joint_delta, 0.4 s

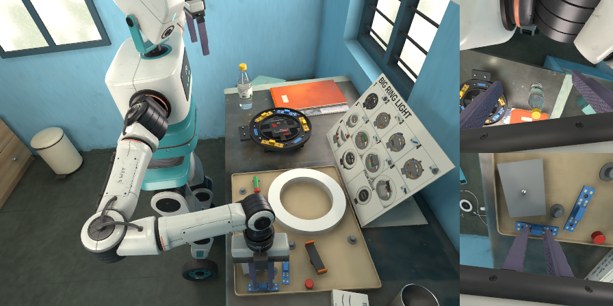R joints 117 102 -124 110 -110 88 -75, 307 -569 37, -2 -22 -98, 100 -7 0, 28. L joints 133 59 -69 132 -31 111 -69, 184 223 342, 0 0 -100, -35 94 0, 128. Torso joints 405. Base. Camera 294 -822 789, -4 70 -71, 99 -6 -11

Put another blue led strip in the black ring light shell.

R491497491496497481505472 B500500500
